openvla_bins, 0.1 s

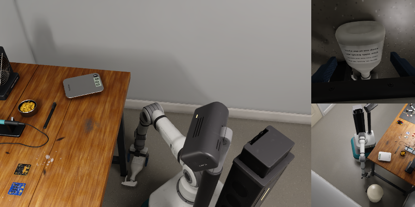R -122 392 1942, -12 89 45, 97 21 -16, 110. Camera 1736, 3 -69 -73

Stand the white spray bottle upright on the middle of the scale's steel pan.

127 134 131 128 128 128 254
